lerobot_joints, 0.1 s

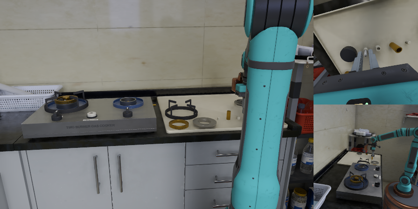R joints 23 -7 120 0 67 -23, 519 -196 41, 0 0 -100, 0 100 0, 18. Camera -461 302 402, 95 -9 -30, -10 -99 -2
{"j1.pos": 23.3, "j2.pos": -7.0, "j3.pos": 119.7, "j4.pos": 0.3, "j5.pos": 67.1, "j6.pos": -23.4, "grip.pos": 17}

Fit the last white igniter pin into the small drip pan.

{"j1.pos": 23.3, "j2.pos": -7.0, "j3.pos": 119.7, "j4.pos": 0.3, "j5.pos": 67.2, "j6.pos": -23.4, "grip.pos": 0}
